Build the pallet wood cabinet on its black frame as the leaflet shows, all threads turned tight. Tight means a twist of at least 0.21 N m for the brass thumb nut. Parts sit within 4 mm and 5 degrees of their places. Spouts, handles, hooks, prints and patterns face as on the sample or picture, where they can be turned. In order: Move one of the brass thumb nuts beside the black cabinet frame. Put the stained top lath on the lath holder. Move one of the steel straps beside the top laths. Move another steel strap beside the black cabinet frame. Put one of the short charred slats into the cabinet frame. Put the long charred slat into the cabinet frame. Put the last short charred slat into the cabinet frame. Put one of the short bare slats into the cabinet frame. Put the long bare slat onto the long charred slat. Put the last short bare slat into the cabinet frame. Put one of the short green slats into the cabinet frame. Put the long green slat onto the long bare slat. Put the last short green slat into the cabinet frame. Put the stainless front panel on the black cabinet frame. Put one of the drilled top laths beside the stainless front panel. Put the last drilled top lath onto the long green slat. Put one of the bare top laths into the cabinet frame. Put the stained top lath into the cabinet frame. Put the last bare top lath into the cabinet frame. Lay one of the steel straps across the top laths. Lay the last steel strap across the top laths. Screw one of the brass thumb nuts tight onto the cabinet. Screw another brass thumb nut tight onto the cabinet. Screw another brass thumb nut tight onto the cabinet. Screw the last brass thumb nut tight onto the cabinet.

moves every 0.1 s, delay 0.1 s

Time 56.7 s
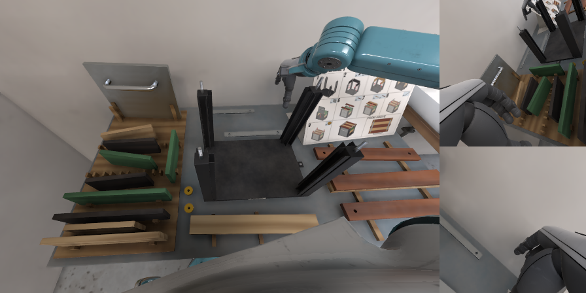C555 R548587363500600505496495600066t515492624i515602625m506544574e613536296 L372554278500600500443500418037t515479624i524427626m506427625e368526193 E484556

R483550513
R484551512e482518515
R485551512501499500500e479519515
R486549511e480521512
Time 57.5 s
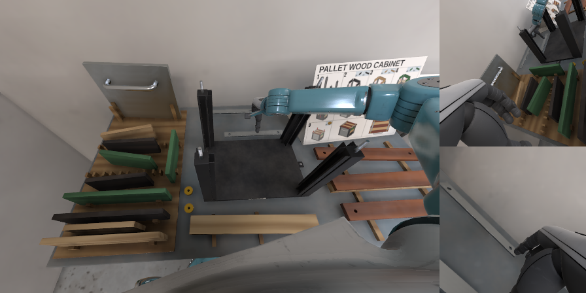C555 R537627372500600506496494600066t515492624i515602625m506544574e597552308 L372554278500600500443500418037t515479624i524427626m506427625e368526193 E484556

hold
hold
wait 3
R501500500
hold
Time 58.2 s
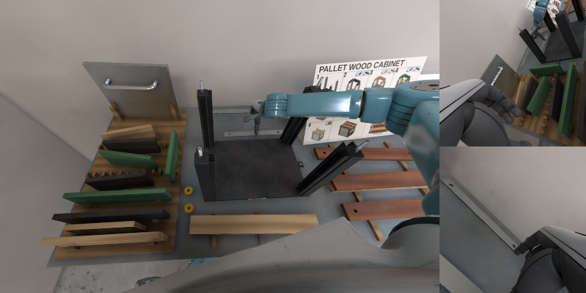C555 R537629372500600507496493600066t515492624i515602625m506544574e596554309 L372554278500600500443500418037t515479624i524427626m506427625e368526193 E484556

hold
hold
R500505499
R500510499
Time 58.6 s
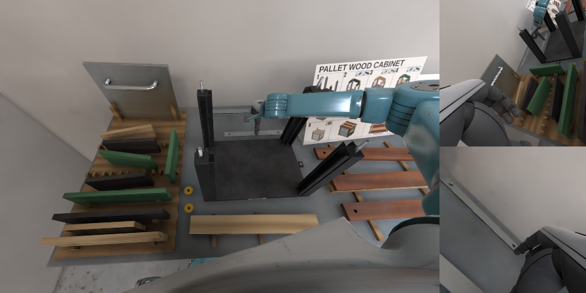C555 R537629372500600507496493600066t515492624i515602625m506544574e596554309 L372554278500600500443500418037t515479624i524427626m506427625e368526193 E484556

R500512499
R500512500
R500510500
R499507500
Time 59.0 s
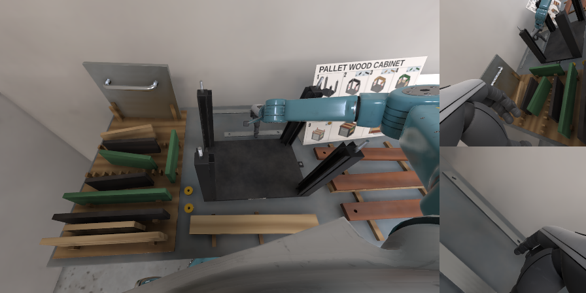C555 R537634372500600507496493600066t515492624i515602625m506544574e595557309 L372554278500600500443500418037t515479624i524427626m506427625e368526193 E484556

R499504500
R500502500
hold
hold
R500500502t500503500i500496500
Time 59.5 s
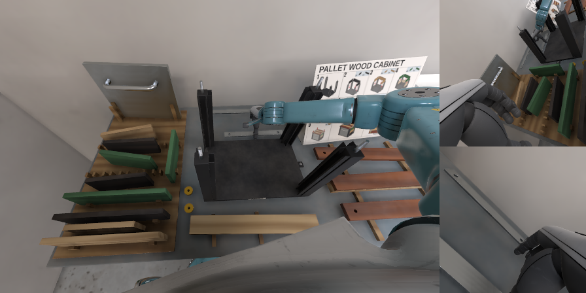C555 R537636371500600507496493600066t515492624i515602625m506544574e594558309 L372554278500600500443500418037t515479624i524427626m506427625e368526193 E484556

R500500504t500509500i500490500
R500499505t500511499i500487496
R500499504t500510496i500488491
R500500504t500498500i501487483
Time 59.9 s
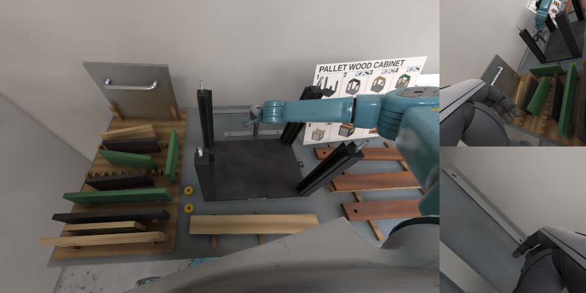C555 R537636373500600507496493600053t515499624i515591624m506544574e593558309 L372554278500600500443500418037t515479624i524427626m506427625e368526193 E484556

R499500504t500493501i501489486
R499497502t500495502i501493494
R500495499t500511499i499501504m500500499
R500496497499500500500t500519497i499500504m500500497
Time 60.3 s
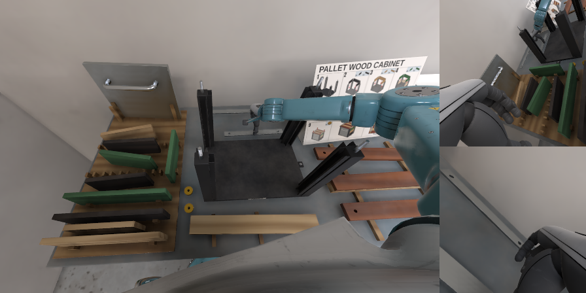C555 R537635374500600507496493600048t515497624i516576608m506544574e593558309 L372554278500600500443500418037t515479624i524427626m506427625e368526193 E484556

R499499495498500500500t501522495i501495500
R498502494497500500500t500500495i501499495m500500501
R498504494497500500500t500498489e498497502
R498504495497500500500t501503487i500500498
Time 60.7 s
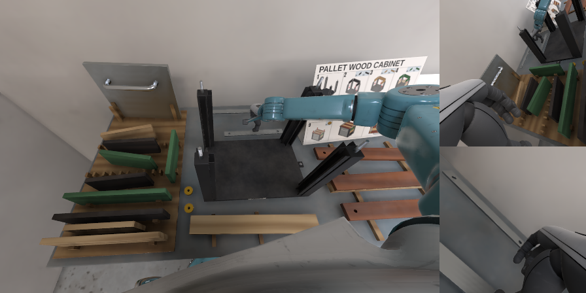C555 R536635372500600504496496600027t516517620i516573610m506544572e593557309 L372554278500600500443500418037t515479624i524427626m506427625e368526193 E484556

R499503496497500500500t501508489i500497500
R499503497t499499502i500496500
Rt499502500i501493498m500500497
R500501499t500502498i500502500m500500501
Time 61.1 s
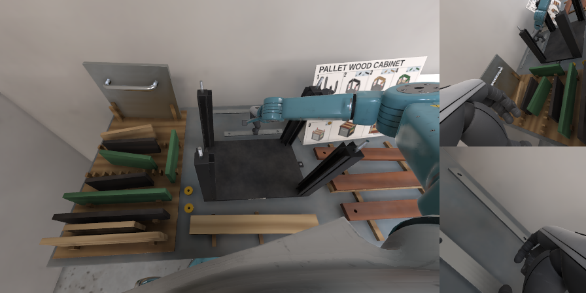C555 R536636370500600500496500600024t516519609i517572608m506544574e593556310 L372554278500600500443500418037t515479624i524427626m506427625e368526193 E484556

Ri500500499m500499500
Rt501504497i501497499m500500498
Rt501501499i500501501m500500501
Rt500497500i499505502
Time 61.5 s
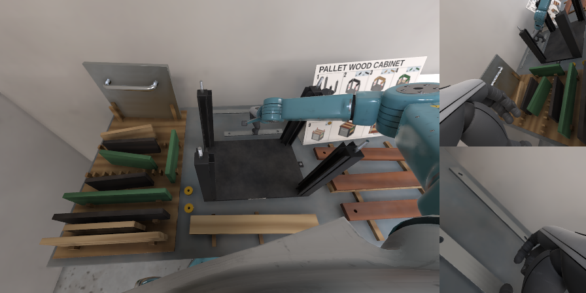C555 R536636370500600500496500600020t516521607i517570606m506543573e593557310 L372554278500600500443500418037t515479624i524427626m506427625e368526193 E484556

R501499500t499490504i498511505m500500502
R501498500500499500500t498487511i498514512
R502497500t499487515i499512516
R502497500t501491512
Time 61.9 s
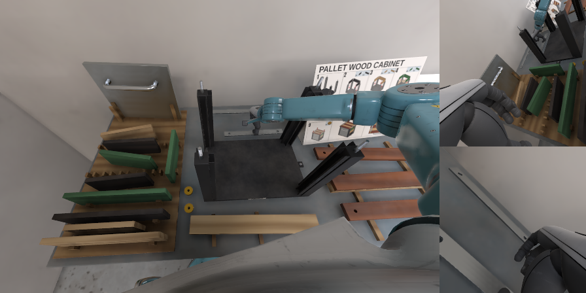C555 R536636370500600500496500600034t516513612i515581614m506543574e593556310 L372554278500600500443500418037t515479624i524427626m506427625e368526193 E484556

R502498500t501494507i500503505
Rt502497502i500502501
Rt501499501
hold
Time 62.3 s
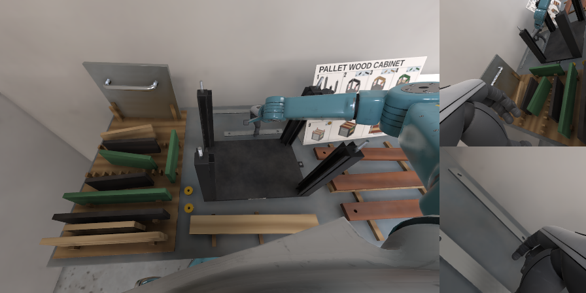C555 R537635370500600500495500600048t517503624i515590625m506543574e594556309 L372554278500600500443500418037t515479624i524427626m506427625e368526193 E484556

Rt498500500
R501502500
R501504500
R500506500
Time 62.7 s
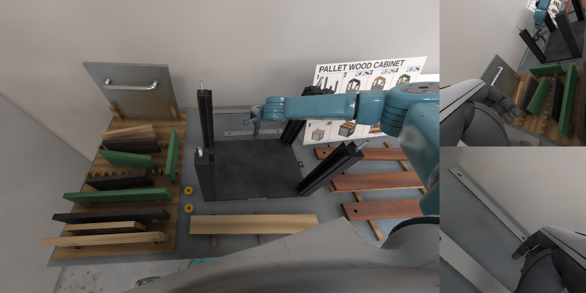C555 R537635370500600500495500600048t516503624i515590625m506543574e594556309 L372554278500600500443500418037t515479624i524427626m506427625e368526193 E484556

R499504502
R499501505
R500500509
R499500510
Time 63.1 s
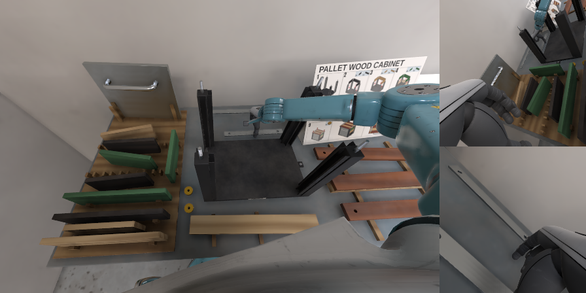C555 R537637371500600500495500600048t515503624i515590625m506543574e593557310 L372554278500600500443500418037t515479624i524427626m506427625e368526193 E484556

R499500509
R500500508
R500500505
hold
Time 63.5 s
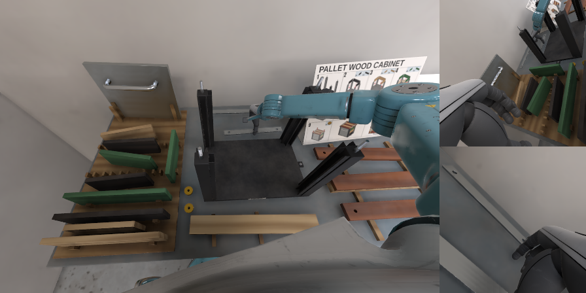C555 R537637375500600500495500600050t515502624i515590625m506543574e591557311 L372554278500600500443500418037t515479624i524427626m506427625e368526193 E484556

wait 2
R500500500
hold
Rt500502499i500497496
R500500497t500506494i500491487
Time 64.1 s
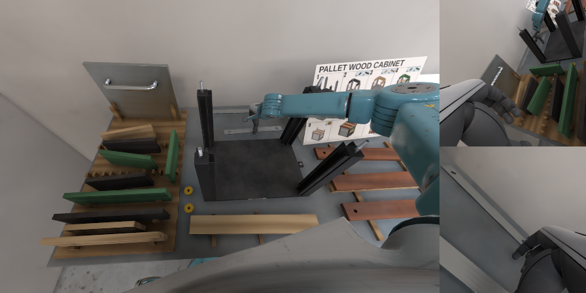C555 R536637375500600500495500600049t515503624i515590625m506543574e591557311 L372554278500600500443500418037t515479624i524427626m506427625e368526193 E484556

R499500494500499500500t501511486i501489483
R499499491t501511484i502490487
R499499491500499500500t501510489i501495495
R499499491500498500500t500504495i500497499
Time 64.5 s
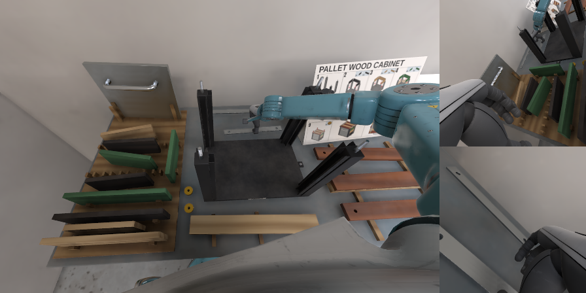C555 R536637372500600500494500600029t516515610i516576608m506543574e592557310 L372554278500600500443500418037t515479624i524427626m506427625e368526193 E484556

R499499492t500502498i500497500
R499499493i500499500
R499500495t500504499i500497499m500500499
R500500497500499500500t500501500i500499500m500501500
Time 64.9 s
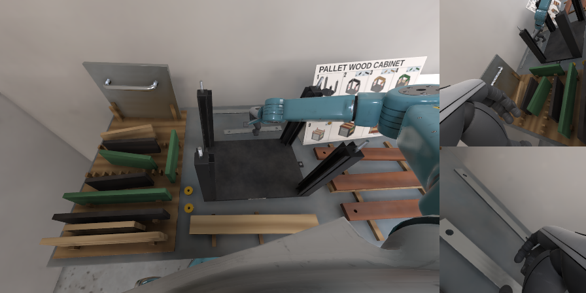C555 R536636369500600500493500600024t516519606i516573608m506543574e594557309 L372554278500600500443500418037t515479624i524427626m506427625e368526193 E484556

Rt500503500i501496499m500500499
R500500499t500500501i500500501m500500501
Rt500501500i500499500m500499500
Ri499502501
hold
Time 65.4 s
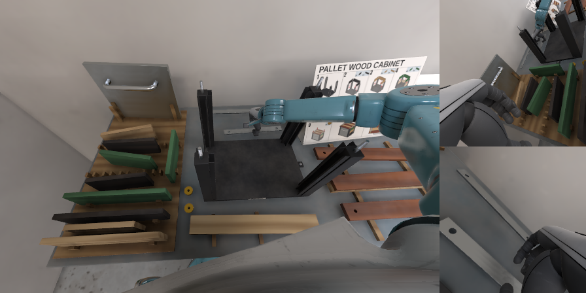C555 R536636368500600500492500600021t516522606i517572608m506543574e594557309 L372554278500600500443500418037t515479624i524427626m506427625e368526193 E484556

R500501500i500501500
R500505501m500501500
R500510501
R500512500e495503502
R499510500
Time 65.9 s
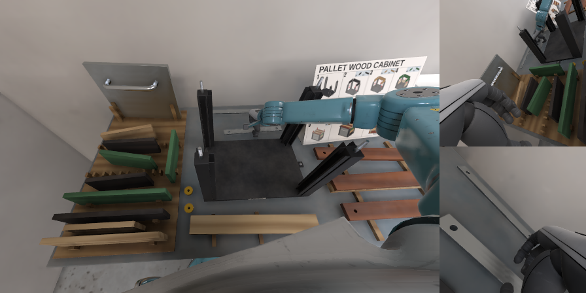C555 R536639369500600500492500600021t516522606i517572608m506544574e593558309 L372554278500600500443500418037t515479624i524427626m506427625e368526193 E484556

R499505501
hold
hold
Rt500503500i500497500
Rt501505500i501495500
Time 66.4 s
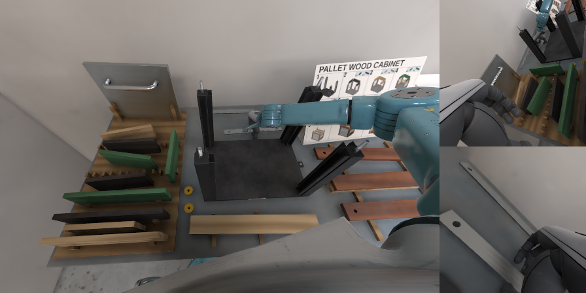C555 R535641369500600500492500600021t516522606i517572608m506544574e592559309 L372554278500600500443500418037t515479624i524427626m506427625e368526193 E484556

Ri501495500
Ri501495500
Ri500495500
Rt500502500i500495500
